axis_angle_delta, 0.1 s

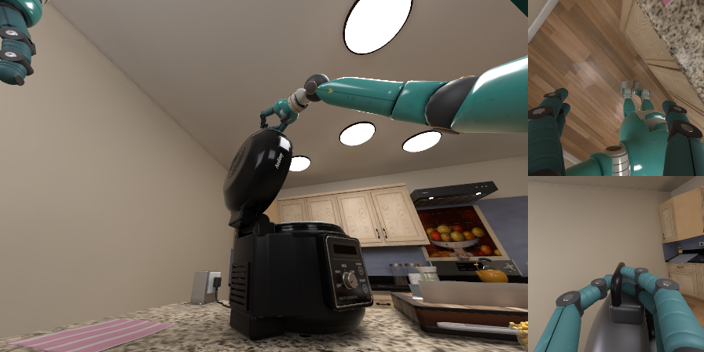R 610 -251 1535, 97 21 12, 24 -95 -21, 6, tips 0 -9 145, 12 14 146, -12 15 145. L 382 243 1243, 0 0 -100, 0 -100 0, 126, tips 0 75 145, 12 -74 147, -12 -74 147. Camera 160 -29 1052, 79 -38 48, -43 -90 0

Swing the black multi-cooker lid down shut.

right position: 0.4 -5.8 -1.0; rotation: 1.00 0.07 0.01 9.1; gripper: 0.0; thumb: 0.0 1.4 -0.7; index: 0.0 -1.3 -0.5; middle: 0.0 -0.3 -0.1
left position: 0.0 -0.1 0.0; rotation: 1.00 0.01 -0.04 0.1
